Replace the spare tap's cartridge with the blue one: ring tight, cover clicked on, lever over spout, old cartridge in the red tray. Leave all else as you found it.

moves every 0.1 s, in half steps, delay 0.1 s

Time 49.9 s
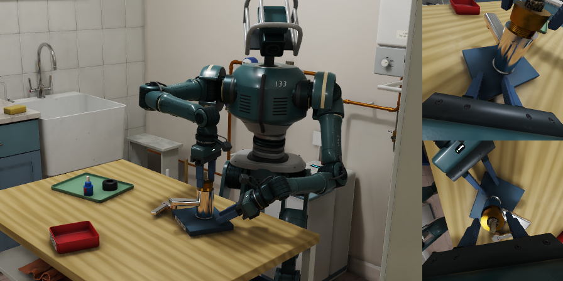C516 R505654662500600500443500418057e455596719 L514679656417554515518501598040e611659701

R498504496500608500500e500494500
R498504496500608500500
R497502495498606501500
R498504496500606500500
R496502497500608500500
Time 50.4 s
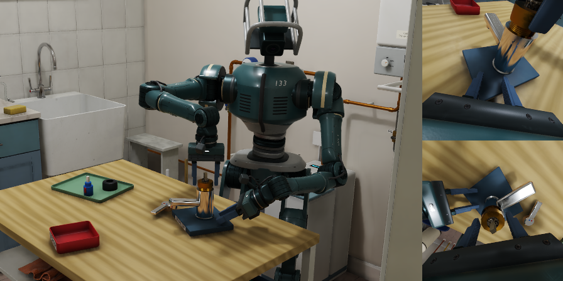C516 R505654662500600500401500514057e455596719 L514679656417554515518501598040e611658701

R496502497500608500500
R498502496500608500500
R498504496500608500500e502490499
R498504496500606500500
R499504498500606500500
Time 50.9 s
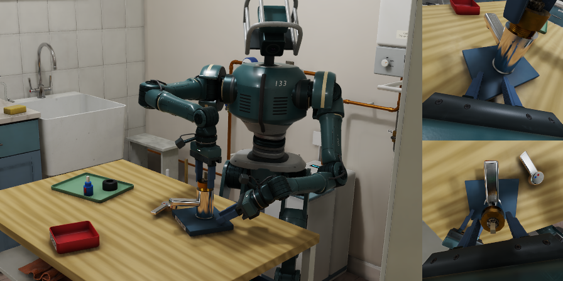C516 R504654662500600500451500587057e454595719 L514679656417554515518501598040e611658701

R499504498500584500500
R499502498500542500500
R498502496
hold
hold
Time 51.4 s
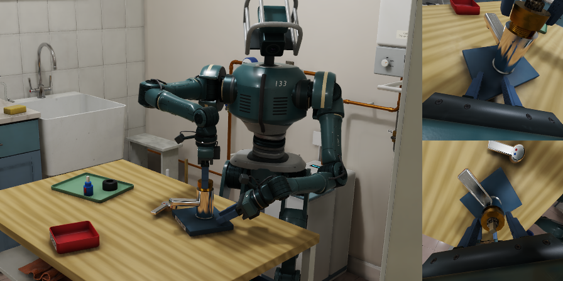C516 R504654663500600500497500600057e454594719 L514679656417554515518501598040e611658701

R499504498502500499460
R499504498502500499460
R498502496500500500460
R498502496500500500460
R498502496500500500490
R498502496500500500490
R498502496500476500490
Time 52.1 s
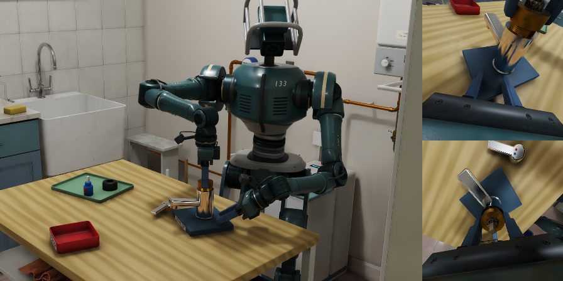C516 R504655663500600500497500600047e454594719 L514679656417554515518501598040e611658701

R498502496500432500500
R500502496500402500500
R500500496500394500500
R500500496500394500500
R500500496500392500500
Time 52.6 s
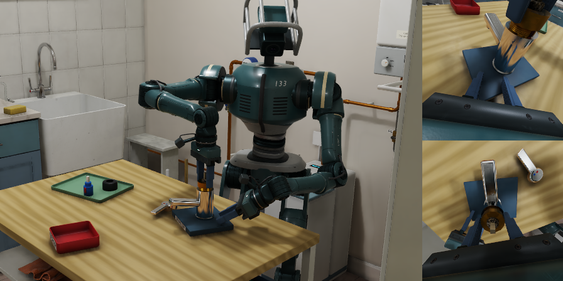C516 R504655662500600500439500579047e454595719 L514679656417554515518501598040e611658701

R500500496500392500500
R498500496502392499500
R499500498502392499500
R499500498500392500500
R499500498501394502500e502492499
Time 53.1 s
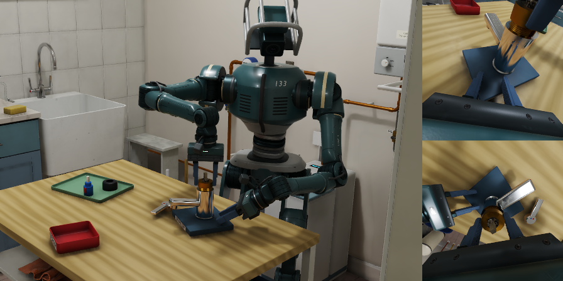C516 R505654662500600500400500490047e454596719 L514679656417554515518501598040e611658701

R499498498503392501500
R499498498503392501500
R499498498501392502500
R499498498500392500500
R499498498502392499500
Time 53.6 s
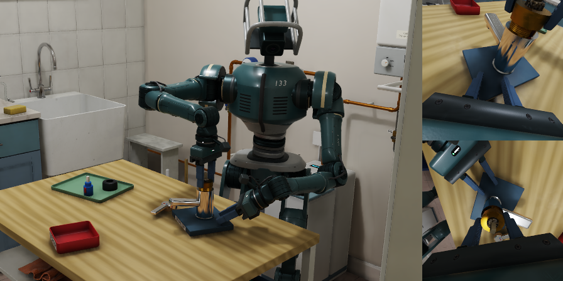C516 R505654663500600500464500407047e454596719 L514679656417554515518501598040e611658701

R499498498501392502500
R496498497501392502500
R496496497503392501500
R496496497503394501500
R496496497501394502500
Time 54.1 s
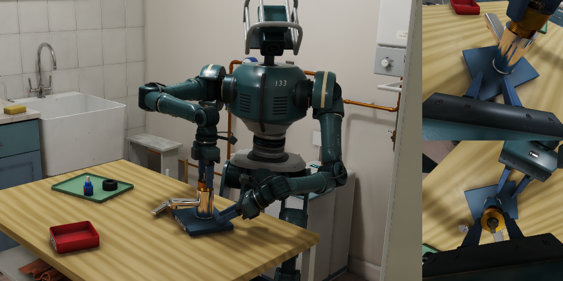C516 R505654663500600500552500415047e454597719 L514679656417554515518501598040e611658701

R496496497501394502500
R496496497503392501500
R498496496501392502500e502490499
R498496496501392502500
R498496496501392502500
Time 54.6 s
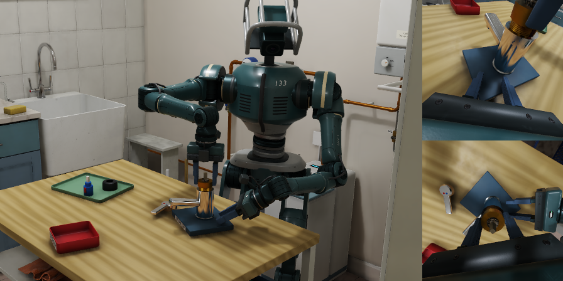C516 R505654663501600500600499508047e454597719 L514679656417554515518501598040e611658701

R498494496501416502500
R498496496501460502500
hold
hold
R498496496501500502510
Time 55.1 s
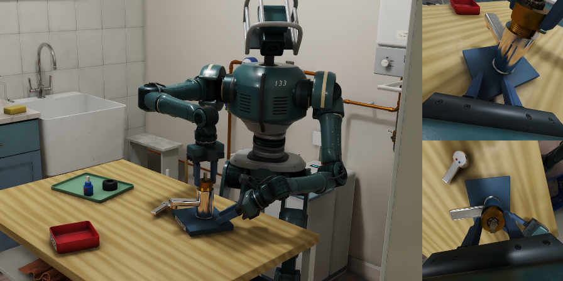C516 R504654663501600500585499553047e454597719 L514679656417554515518501598040e611658701

hold
hold
hold
R499506498500506500500
R499504498500542500500
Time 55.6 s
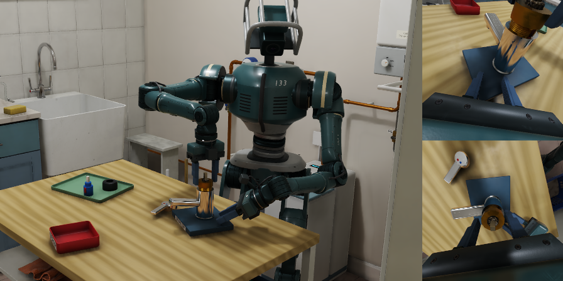C516 R504653663500600500585500552057e454597719 L514679656417554515518501598040e611658701

R499504498500580500500
R498504496502598499500
R500504496502600499500
R500504496500602500500
R501504497500602500500
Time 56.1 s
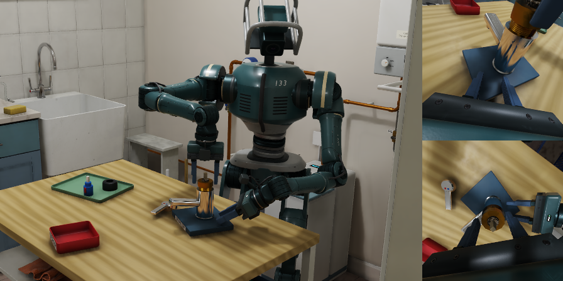C516 R504653663500600500599500487057e454597719 L514679656417554515518501598040e611658701

R499504498500602500500e500496500
R498504496500600500500
R500504496500602500500
R500504496500602500500
R500504496500602500500
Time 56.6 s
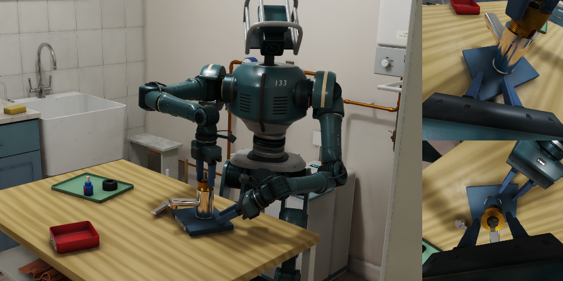C516 R505654663500600500547500412057e454597719 L514679656417554515518501598040e611658701

R498504496500600500500e500496500
R497504495500600500500
R497502495498602501500
R498504496500602500500
R498504496500600500500
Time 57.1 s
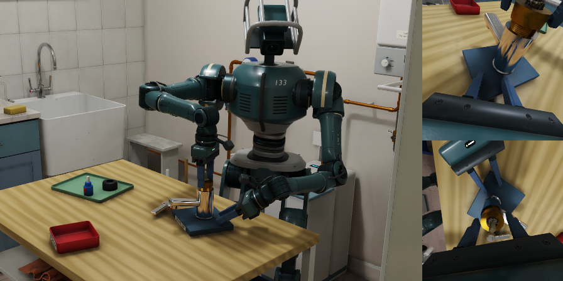C516 R505654662500600500447500415057e454596719 L514679656417554515518501598040e611658702

R498504496500602500500e502492499
R498504496500602500500
R498502496500602500500
R498502496500602500500
R496504497500602500500
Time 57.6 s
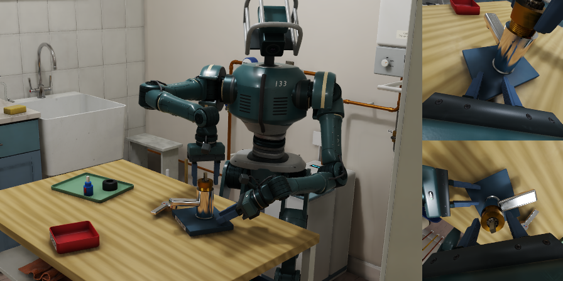C516 R505654662500600500400500494057e455595719 L514679656417554515518501598040e611658701

R496504497500594500500
R498504496500558500500
hold
hold
R498502496500500500500
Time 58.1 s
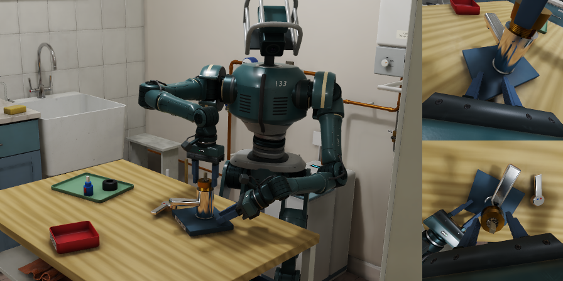C516 R504654662500600500412500547057e454595719 L514679656417554515518501598040e611658701

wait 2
R498504496502500499460
R498504496502500499460
R501504497500500500460
R499502498500500500460
R499502498500492500490
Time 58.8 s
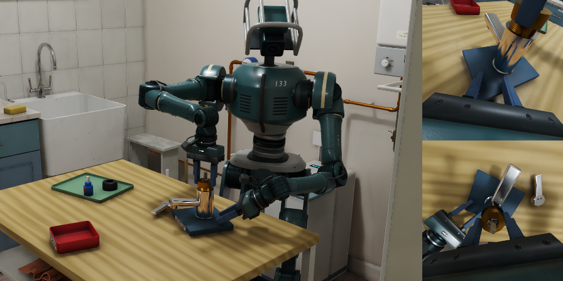C516 R504654662500600500412501547047e454595719 L514679656417554515518501598040e611658701

R499502498501458502490
R499502498503420501490
R499502498502402499500
R499502498500398500500
R499500498501398502500
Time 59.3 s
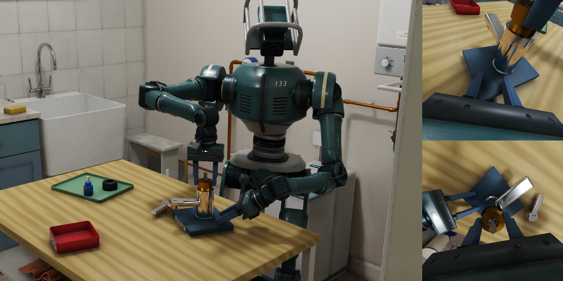C516 R505654662501600500400501500047e454596719 L514679656417554515518501598040e611658701

R499500498503398501500
R499500498503398501500
R498500496501398502500e502492499
R498500496501398502500
R499502498502398499500
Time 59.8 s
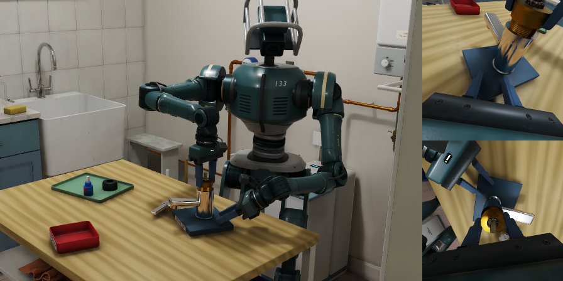C516 R505654662500600500450500413047e455596719 L514679656417554515518501598040e611658701

R499502498502398499500
R499502498502398499500
R498502496502398499500
R498502496502400499500
R499502498500398500500
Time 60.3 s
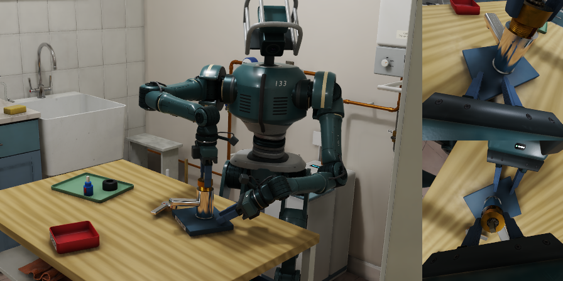C516 R505654663500600500542500409047e455597719 L514679656417554515518501598040e611658701

R498502496500398500500
R498502496502398499500
R499502498502398499500
R498500496500400500500e500494500
R498502496500400500500
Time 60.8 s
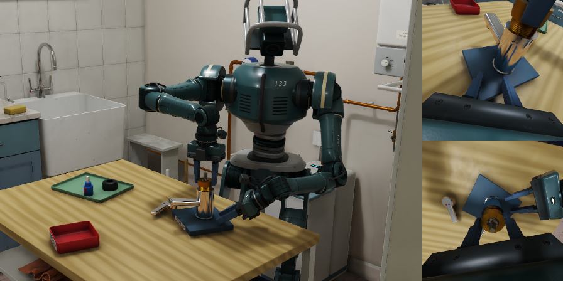C516 R505654663500600500598500482047e454597719 L514679656417554515518501598040e611658701

R498502496502398499500
R498502496502406499500
R498502496500440500500
hold
hold
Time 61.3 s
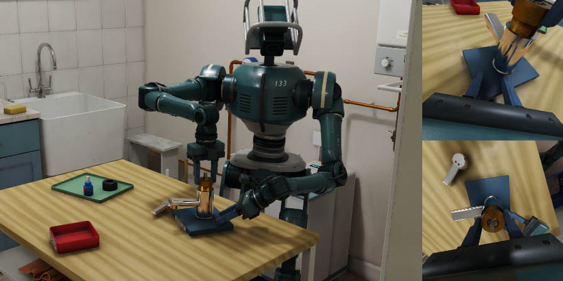C516 R505653663500600500585500553047e454597719 L514679656417554515518501598040e611658701

hold
R498492496
R498480496
R498462496
R499450498502502499500
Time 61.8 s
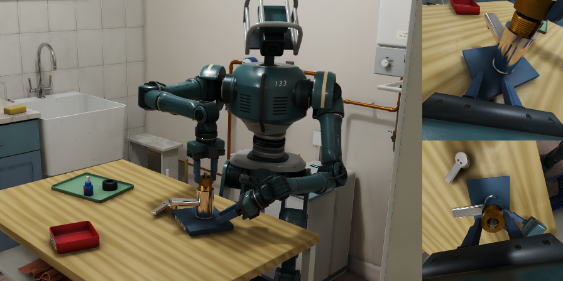C516 R505650663500600500585500553047e454595719 L514679656417554515518501598040e611658701

R496448506502510499500
R493458519503522501500
R489474534501530502500
R486492546500534500500
R483506550500536500500
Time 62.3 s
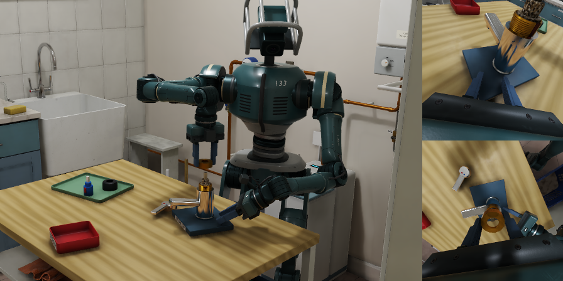C516 R503639669500600500593500537047e449590724 L514679656417554515518501598040e611658701

R485516549502536499500
R487524548502536499500e469504532
R486528546502536499500e470500534
R487530544502536499500e474508530
R488534541502536499500
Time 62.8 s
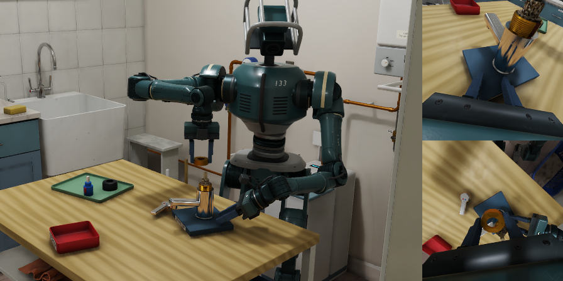C516 R499643683500600500600500504047e441592733 L514679656417554515518501598040e611658701

R489540538500536500500
R488542536500536500500
R489546534502536499500
R491548528502536499500
R492550526500536500500
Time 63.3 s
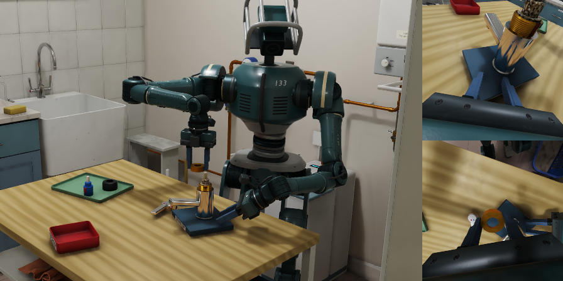C516 R497654694500600500595500470047e436597740 L514679656417554515518501598040e611658701

R492552521500536500500
R492554517500536500500
R495556513500534500500
R496556511500536500500
R497556508500536500500e501518502
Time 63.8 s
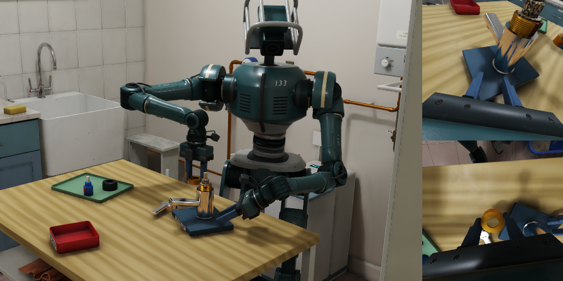C516 R495668700500600500580500440047e434604743 L514679656417554515518501598040e611658701

R495558504500534500500
R496556502500532500500
R497550499500522500500
R499544498500510500500
R499536498502504499500
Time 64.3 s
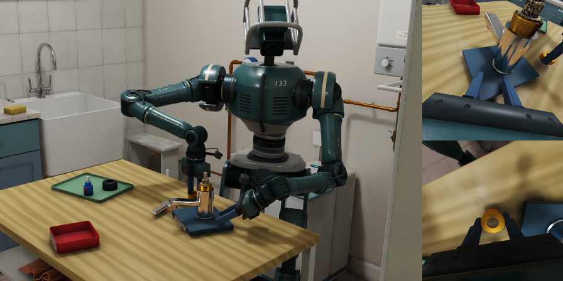C516 R495682701500600500561500421047e435608743 L514679656417554515518501598040e611658701

R498528496
R498516496
hold
hold
R499506498501500502513
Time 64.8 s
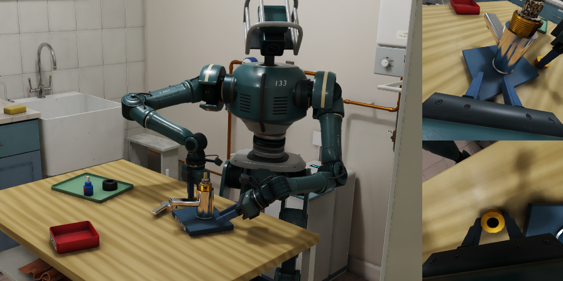C516 R495686701501600500560500420047e435611743 L514679656417554515518501598040e611658701

R499504498501508502500
R499502498500544500500
R498498496500586500500
R498500496500606500500
R498498496500602500500e498506505
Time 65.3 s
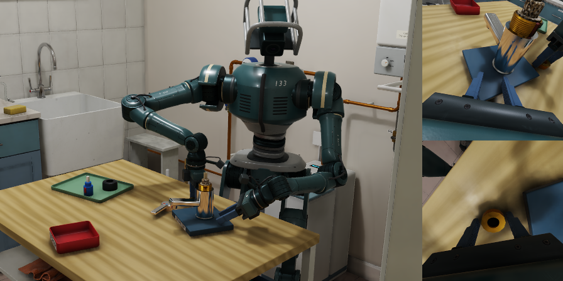C516 R495686701500600500510500401060e435613743 L514679656417554515518501598040e611658701

R499482498500562500500
R498466496500524500500
R501454493494514496500
R501448488486518493500
R504446485482524489500
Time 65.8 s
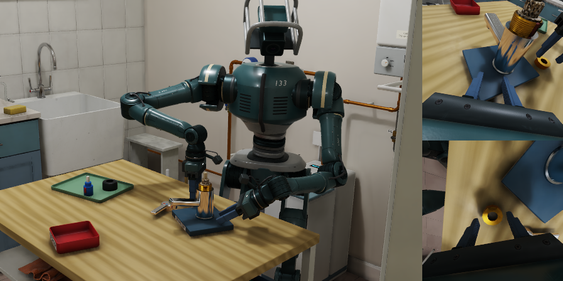C516 R495676700502600494475495403060e433610746 L514679656417554515518501598040e611658701

R505448478481526487500
R506448471481528487500
R508448465482528484500
R509450463482526484500
R510454460481526482500
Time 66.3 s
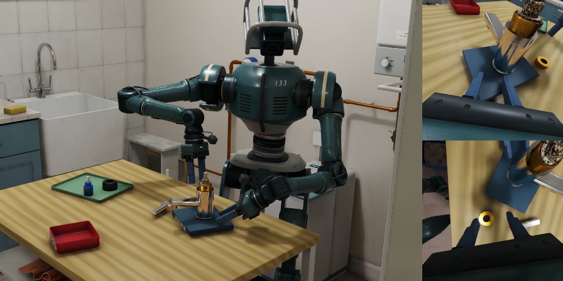C516 R497663694511597477452484414060e430607751 L514679656417554515518501598040e611658701

R510456456483526482500
R510458451484526481500
R511460448484526479500e499490498
R511464448484526479500
R510466447485524476500
